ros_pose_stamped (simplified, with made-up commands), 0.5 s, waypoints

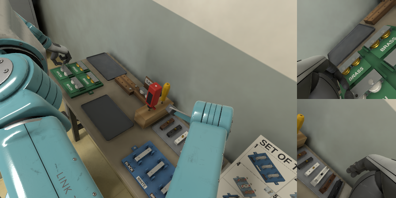R 405 -441 263, 0 0 -100, 100 0 0, 96, tips 15 -12 123, 21 106 124, 4 106 125. L 326 352 54, 0 0 -100, -100 0 0, 1, tips 18 -33 106, 19 -54 108, 6 -43 71. Base. Camera 42 -502 706, 56 44 -71, 73 -66 17
right_pose: {position: {x: 0.4052, y: -0.4406, z: 0.2635}, orientation: {x: 0.707, y: 0.707, z: 0.000, w: 0.001}}
right_gripper: {position: 0.0960}
right_thumb: {thumb_x: 0.0150, thumb_y: -0.0120, thumb_z: 0.1231}
right_index: {index_x: 0.0212, index_y: 0.1056, index_z: 0.1243}
right_middle: {middle_x: 0.0040, middle_y: 0.1063, middle_z: 0.1253}
left_pose: {position: {x: 0.3261, y: 0.3516, z: 0.0541}, orientation: {x: -0.708, y: 0.706, z: 0.000, w: 0.000}}
left_gripper: {position: 0.0011}
left_thumb: {thumb_x: 0.0176, thumb_y: -0.0328, thumb_z: 0.1063}
left_index: {index_x: 0.0187, index_y: -0.0545, index_z: 0.1081}
left_middle: {middle_x: 0.0062, middle_y: -0.0433, middle_z: 0.0708}
base: {forward: 0.0000, left: 0.0000, turn_left: 0.000}

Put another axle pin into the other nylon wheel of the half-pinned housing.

right_pose: {position: {x: 0.4053, y: -0.4407, z: 0.2632}, orientation: {x: 0.707, y: 0.707, z: -0.001, w: 0.000}}
left_pose: {position: {x: 0.3262, y: 0.3507, z: 0.0478}, orientation: {x: -0.707, y: 0.708, z: -0.005, w: -0.001}}
left_gripper: {position: 0.0000}
left_thumb: {thumb_x: 0.0177, thumb_y: -0.0334, thumb_z: 0.1057}
left_index: {index_x: 0.0187, index_y: -0.0531, index_z: 0.1067}
left_middle: {middle_x: 0.0061, middle_y: -0.0433, middle_z: 0.0706}
base: {forward: -0.0006, left: 0.0002, turn_left: 0.000}
